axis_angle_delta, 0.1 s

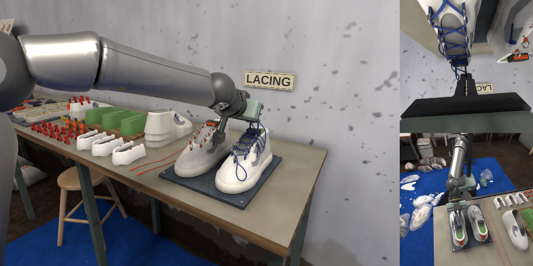R 695 -101 165, 87 1 -50, 0 100 0, 3. Base. Camera 69 -349 374, 77 52 -36, 56 -83 0

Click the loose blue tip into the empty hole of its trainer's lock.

position: 0.0 0.0 -0.7; rotation: 0.18 0.80 0.57 0.1; gripper: 0.0
